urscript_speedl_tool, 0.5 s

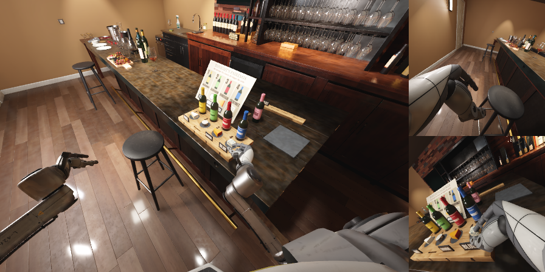R 133 538 484, -50 43 75, 83 -3 56, 4, tips 16 36 134, 17 65 135, 7 47 80, -11 44 71. L -512 547 418, 31 70 64, 90 1 -44, 29, tips 13 -19 134, 17 -83 136, 7 -47 80, -11 -44 72. Base. Head -18 44. Camera 633, 0 69 72, 100 0 0

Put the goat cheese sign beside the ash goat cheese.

speedl(in_tool([-0.002, 0.002, -0.002, 0.00, -0.01, -0.01]), a=5) # right
rq_move(245) # right
set_thumb([0.000, 0.000, 0.000]) # right
set_index([0.000, 0.000, 0.000]) # right
set_middle([0.000, 0.000, 0.000]) # right
set_ring([0.000, 0.000, 0.000]) # right
speedl(in_tool([0.002, 0.004, -0.001, 0.00, 0.00, 0.00]), a=5) # left
rq_move(182) # left
set_thumb([0.000, 0.000, 0.000]) # left
set_index([0.000, 0.000, 0.000]) # left
set_middle([0.000, 0.000, 0.000]) # left
set_ring([0.000, 0.000, 0.000]) # left
set_base([-0.051, -0.168, 0.227])
set_head([0.00, 0.00])
